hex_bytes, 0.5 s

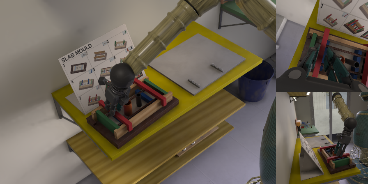R -168 1033 1035, -25 93 28, 74 0 68, 24. Base. Camera 1141, -5 68 73, 100 7 0

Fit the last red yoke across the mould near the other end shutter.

81A80633B8008008006C8800800800
